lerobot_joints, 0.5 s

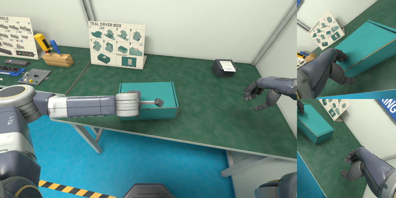R joints 102 101 -81 111 107 -57 -6, 400 -378 261, 1 0 -100, 97 26 1, 30, tips 16 24 124, 21 70 125, 4 69 125, -13 70 122, -27 72 109. L joints 28 78 -100 109 33 -83 90, 482 52 122, 9 0 -100, -100 -3 -9, 74, tips 15 -2 125, 21 -92 126, 3 -90 125, -13 -92 122, -27 -93 107. Torso joints 538. Base. Head 0 50. Camera 110 -1 634, 64 0 -77, 0 -100 0
{"right_j1.pos": 101.9, "right_j2.pos": 101.1, "right_j3.pos": -81.3, "right_j4.pos": 111.0, "right_j5.pos": 106.9, "right_j6.pos": -56.6, "right_j7.pos": -5.5, "right_grip.pos": 31, "right_thumb_x.pos": 15.5, "right_thumb_y.pos": 24.4, "right_thumb_z.pos": 124.4, "right_index_x.pos": 20.6, "right_index_y.pos": 69.6, "right_index_z.pos": 125.4, "right_middle_x.pos": 4.3, "right_middle_y.pos": 69.0, "right_middle_z.pos": 125.1, "right_ring_x.pos": -12.6, "right_ring_y.pos": 70.2, "right_ring_z.pos": 121.6, "right_little_x.pos": -27.4, "right_little_y.pos": 71.8, "right_little_z.pos": 109.0, "left_j1.pos": 27.5, "left_j2.pos": 78.0, "left_j3.pos": -99.5, "left_j4.pos": 109.2, "left_j5.pos": 33.0, "left_j6.pos": -83.1, "left_j7.pos": 89.7, "left_grip.pos": 77, "left_thumb_x.pos": 15.1, "left_thumb_y.pos": -2.4, "left_thumb_z.pos": 124.8, "left_index_x.pos": 21.3, "left_index_y.pos": -91.7, "left_index_z.pos": 125.6, "left_middle_x.pos": 3.5, "left_middle_y.pos": -90.2, "left_middle_z.pos": 125.1, "left_ring_x.pos": -12.6, "left_ring_y.pos": -91.7, "left_ring_z.pos": 121.9, "left_little_x.pos": -27.4, "left_little_y.pos": -93.0, "left_little_z.pos": 107.5, "t1.pos": 537.6, "forward.pos": 0.0, "left.pos": 0.0, "turn_left.pos": 0.0, "pan.pos": 0.0, "tilt.pos": 50.3}

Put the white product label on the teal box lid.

{"right_j1.pos": 101.9, "right_j2.pos": 101.1, "right_j3.pos": -81.2, "right_j4.pos": 111.0, "right_j5.pos": 106.9, "right_j6.pos": -56.7, "right_j7.pos": -5.5, "right_grip.pos": 31, "right_thumb_x.pos": 15.5, "right_thumb_y.pos": 23.7, "right_thumb_z.pos": 124.3, "right_index_x.pos": 20.6, "right_index_y.pos": 69.6, "right_index_z.pos": 125.4, "right_middle_x.pos": 4.3, "right_middle_y.pos": 69.2, "right_middle_z.pos": 125.1, "right_ring_x.pos": -12.5, "right_ring_y.pos": 70.3, "right_ring_z.pos": 121.6, "right_little_x.pos": -27.1, "right_little_y.pos": 71.5, "right_little_z.pos": 108.8, "left_j1.pos": 27.6, "left_j2.pos": 83.0, "left_j3.pos": -93.9, "left_j4.pos": 112.7, "left_j5.pos": 37.2, "left_j6.pos": -87.2, "left_j7.pos": 89.0, "left_grip.pos": 77, "left_thumb_x.pos": 15.1, "left_thumb_y.pos": -2.3, "left_thumb_z.pos": 124.8, "left_index_x.pos": 21.5, "left_index_y.pos": -91.9, "left_index_z.pos": 125.6, "left_middle_x.pos": 3.5, "left_middle_y.pos": -91.2, "left_middle_z.pos": 125.1, "left_ring_x.pos": -12.6, "left_ring_y.pos": -91.4, "left_ring_z.pos": 121.8, "left_little_x.pos": -27.4, "left_little_y.pos": -93.0, "left_little_z.pos": 108.2, "t1.pos": 537.1, "forward.pos": 0.0, "left.pos": -0.1, "turn_left.pos": 0.0, "pan.pos": -0.2, "tilt.pos": 50.3}
